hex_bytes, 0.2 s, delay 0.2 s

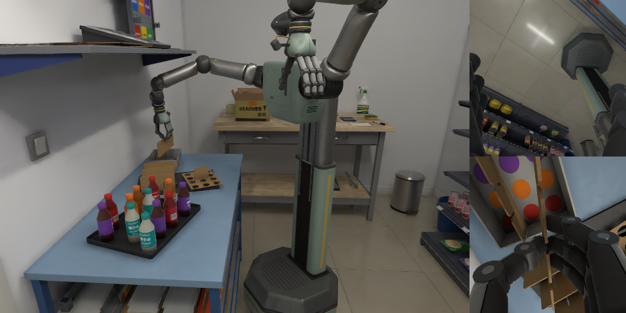R -401 445 1657, 11 99 1, 97 -11 -20, 0, tips 0 -9 144, 23 5 146, 0 5 146, -23 5 146. L 181 94 899, 0 100 0, -45 0 90, 126, tips 0 76 145, 23 -74 147, 0 -74 147, -23 -74 147. Base. Camera 636, 0 32 95, 100 1 0

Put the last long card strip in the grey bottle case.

8FE7E286D8008136EBFFB8008008008008008008008008008008008007FE8057FE800800800000800800800800800800800800800800800800800800800
